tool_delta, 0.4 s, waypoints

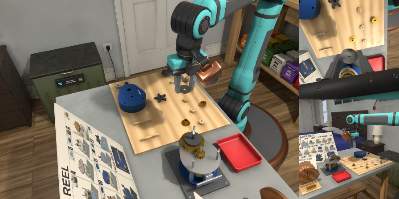R 94 473 588, -1 100 0, 94 1 34, 41. Camera 1510, -3 66 75, 100 4 0

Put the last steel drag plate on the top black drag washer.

R351459500501499500490
